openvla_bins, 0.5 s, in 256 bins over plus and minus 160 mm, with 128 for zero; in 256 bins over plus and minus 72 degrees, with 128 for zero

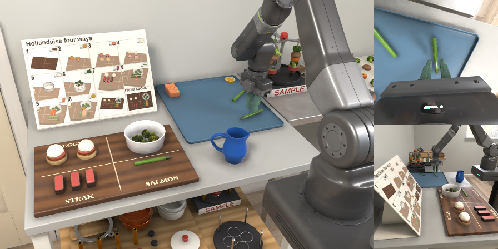R 238 -64 1293, -3 83 55, 60 45 -66, 20. Base. Camera 696, 3 -83 -55

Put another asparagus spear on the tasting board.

128 142 137 128 128 128 40 128 128 128
